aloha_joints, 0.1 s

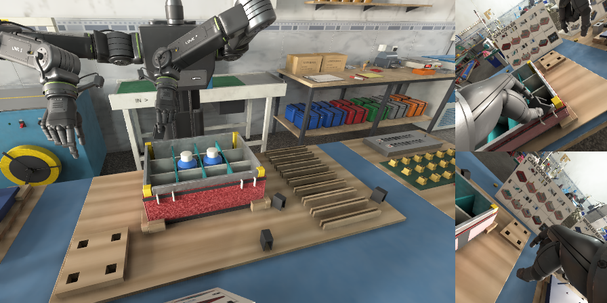R joints 119 74 -120 123 65 -60 56, 493 -296 206, 0 0 -100, 100 0 0, 32, tips 13 8 104, 13 70 105, 5 37 62, -8 34 55, -18 33 50. L joints 115 2 -111 122 62 -71 134, 382 -107 184, -1 -21 -98, -100 0 1, 8, tips 16 -24 104, 13 -51 105, 6 -38 52, -8 -36 47, -18 -35 43. Torso joints 731. Base. Camera 1034 -86 482, -82 25 -52, 28 96 1
[2.002, 0.036, -1.935, 2.131, 1.076, -1.245, 2.331, 0.10, 0.016, -0.024, 0.104, 0.013, -0.051, 0.105, 0.006, -0.038, 0.052, -0.008, -0.036, 0.047, -0.018, -0.035, 0.043, 2.072, 1.294, -2.091, 2.146, 1.132, -1.050, 0.982, 0.40, 0.013, 0.008, 0.104, 0.013, 0.070, 0.105, 0.005, 0.037, 0.062, -0.008, 0.034, 0.055, -0.018, 0.033, 0.050, 0.731, 0.000, 0.000, 0.000]

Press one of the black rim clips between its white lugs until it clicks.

[2.003, 0.036, -1.934, 2.131, 1.076, -1.245, 2.331, 0.00, 0.016, -0.042, 0.099, 0.016, -0.033, 0.098, 0.006, -0.038, 0.052, -0.008, -0.035, 0.047, -0.017, -0.033, 0.045, 2.072, 1.294, -2.091, 2.146, 1.132, -1.050, 0.982, 0.40, 0.012, 0.009, 0.104, 0.013, 0.070, 0.105, 0.005, 0.037, 0.062, -0.008, 0.034, 0.055, -0.018, 0.033, 0.049, 0.731, 0.000, 0.000, 0.000]
